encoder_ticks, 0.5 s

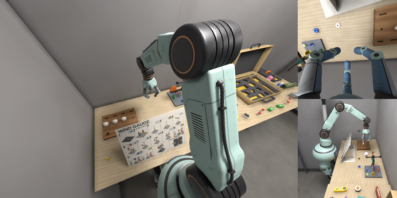R joints -9 26 97 -9 57 -38, 487 44 240, -6 -13 -99, 61 78 -14, 40, tips 0 -28 147, 24 14 146, -24 14 146. Torso joints 305. Base. Camera 43 189 771, 60 -17 -78, -27 -96 0
1949,2343,3148,1940,2695,1618,40,0,-28,147,24,14,146,-24,14,146,305,0,0,2048

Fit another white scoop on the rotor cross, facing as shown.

1864,2446,3051,2029,2763,1057,40,0,-28,146,24,14,146,-25,14,146,305,0,0,2048
